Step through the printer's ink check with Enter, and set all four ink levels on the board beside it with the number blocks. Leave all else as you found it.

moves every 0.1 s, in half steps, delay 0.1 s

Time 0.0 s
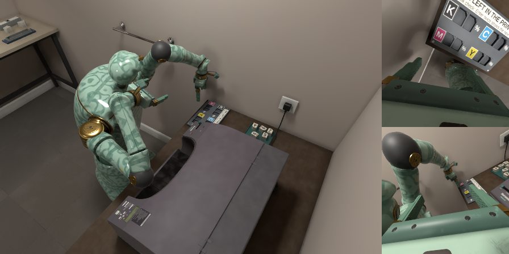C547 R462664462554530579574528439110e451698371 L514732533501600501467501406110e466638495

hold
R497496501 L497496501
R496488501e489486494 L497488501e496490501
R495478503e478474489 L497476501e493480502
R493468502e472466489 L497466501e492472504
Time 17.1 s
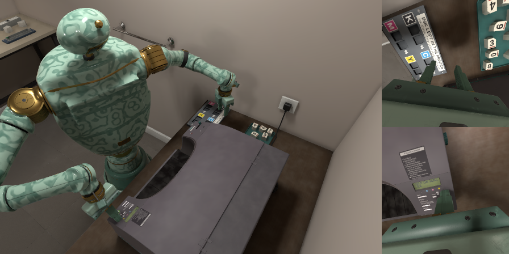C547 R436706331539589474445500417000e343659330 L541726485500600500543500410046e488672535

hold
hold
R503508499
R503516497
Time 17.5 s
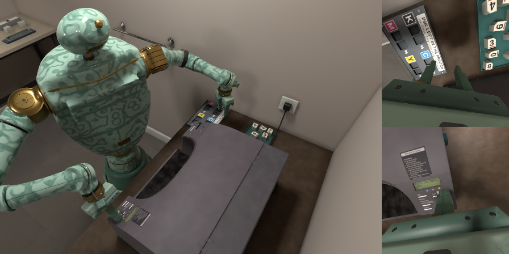C547 R436706331539589474445500417000e343659330 L541726485500600500543500410046e488672535

R503512497
R503510499
R500504500
R497496501
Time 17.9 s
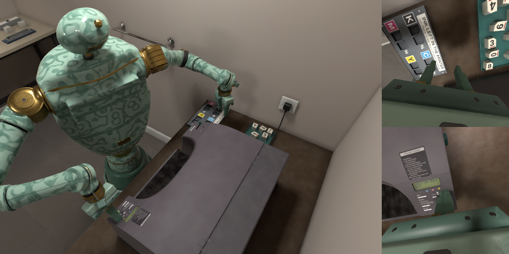C547 R436707331539588474445500417000e343660330 L541726485500600500543500410046e488672535

hold
R497496501
hold
hold
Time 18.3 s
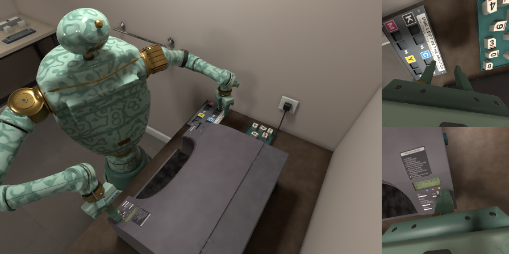C547 R435706331539589474445500417000e343659330 L541726485500600500543500410046e488672535

R503508499
R505514497
R505512497
R503510499
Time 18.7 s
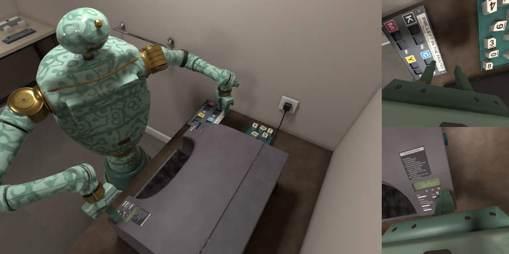C547 R436707331539588474445500417000e343660330 L541726485500600500543500410046e488672535

R500504500
R497496501
R497494501
hold
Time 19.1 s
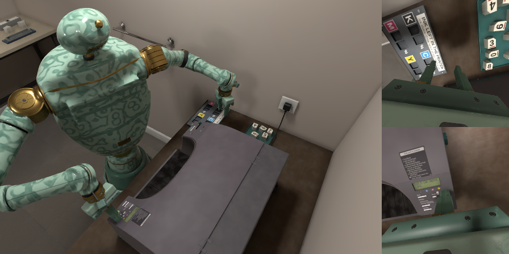C547 R435706331539589474445500417000e343659330 L541726485500600500543500410046e488672535

hold
hold
R495486503 L508500490501510498500
R490470505500500500540e491478495 L518500476501524496500
R485448499499500497540 L529500461502540494500
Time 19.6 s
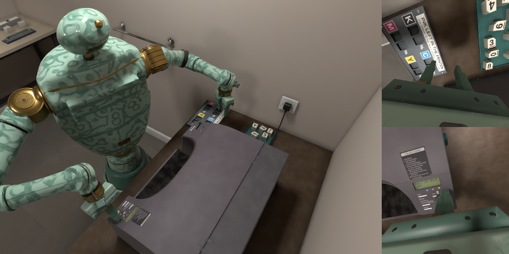C547 R435705332539589474445500417000e343659330 L542726485501600500541500409046e489672534

R484432491497500495540 L538502447503552490500e544512468
R485430480496500494523 L548502438502564488500
R488436471494500492500 L551502433500570487500
R495452471494500492500 L552504431496572486500
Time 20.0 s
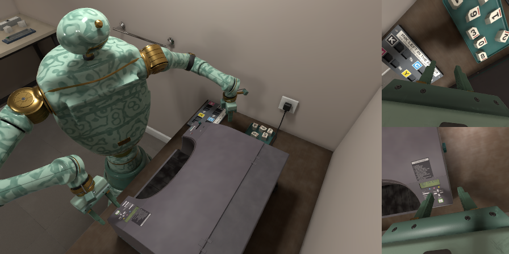C547 R432694331541587473445500417059e339652329 L548726476506600501511500401046e498674528

R499470479 L552504431494572485500e531520457
R499486489 L552506431494572485500e529522455
L553508429492572487500e528520452
R500500500 L555510429489572488500e527520450
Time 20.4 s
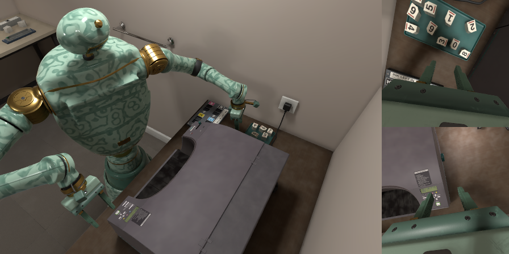C547 R431685325545584470445500417060e336649329 L561728459514599492452500412046e506677519

L552512431489572490500e527520444
L552516431489572490500e529520438
L552520431486570491500e529518430
L546528437487562494500e527518425
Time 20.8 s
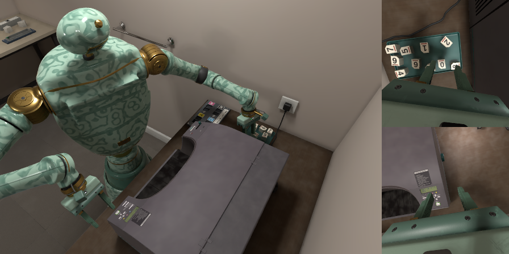C547 R431685325545584470444500417060e336649329 L573730444513597478414500449046e513680506

L536532447489552496500e522514425
L522534465490534497500
L509530484494516498500
L501520496
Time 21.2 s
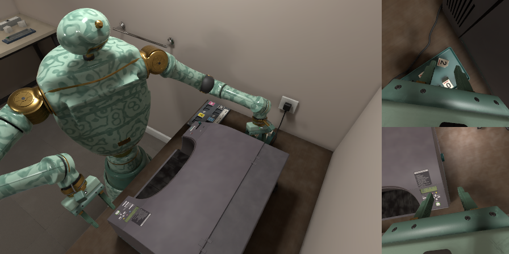C547 R431685325545584470445500417060e336649329 L581737433504594467401499485046e518683492

hold
L498502499500500500500
hold
R500502500 L500500500
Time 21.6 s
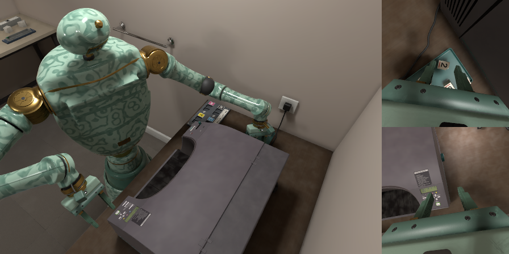C547 R431685325545584470445500417060e336649329 L581739433504594466401500488046e518684490

R500512500e500522500 L500510500e509498511
R500526500e503546499 L500526500e517498520
R500536500e505558497 L500534500e520504523
R500530500e503552497 L502528501e518502521
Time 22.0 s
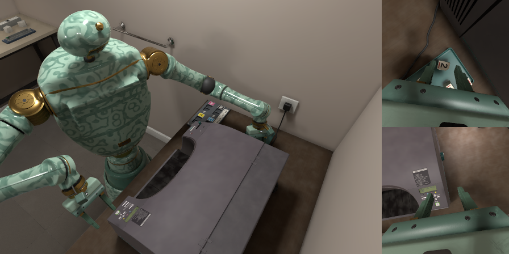C547 R431688325545585471445500417060e336654329 L581743433504594466401499488046e520684492

R499514502e503534499 L500514500e517490518
Le509486511
hold
hold
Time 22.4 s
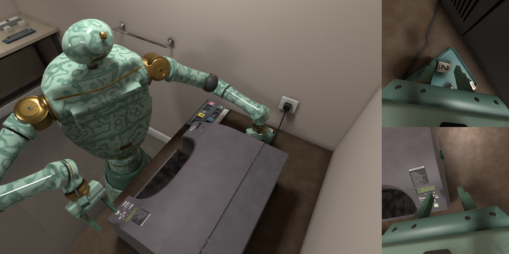C547 R431692325545584470445500417060e337661329 L582746433504594466401499487046e523683495

hold
L499512502
L499524502501502498500
L499526502
